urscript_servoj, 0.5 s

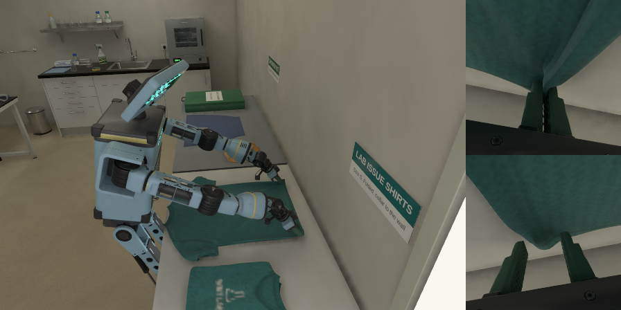R joints 82 14 -95 35 62 -34 37, 731 -225 29, 61 0 -79, -1 100 -1, 40. L joints 81 1 -93 16 -112 32 -150, 742 175 28, 62 0 -78, -1 100 0, 4. Torso joints 494. Base. Camera 363 -1228 1042, 6 86 -50, 100 -9 -3
servoj([1.4291, 0.2489, -1.6541, 0.6069, 1.0824, -0.5960, 0.6526]) # right
rq_move(162) # right
servoj([1.4146, 0.0126, -1.6272, 0.2766, -1.9611, 0.5580, -2.6170]) # left
rq_move(246) # left
set_torso([0.494])
set_base([0.000, 0.000, 0.0000])

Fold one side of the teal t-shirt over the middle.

servoj([1.5023, 0.3626, -1.6543, 0.8481, 1.0329, -0.7372, 0.7614]) # right
rq_move(132) # right
servoj([1.4138, 0.0117, -1.6263, 0.2739, -1.9599, 0.5569, -2.6199]) # left
rq_move(241) # left
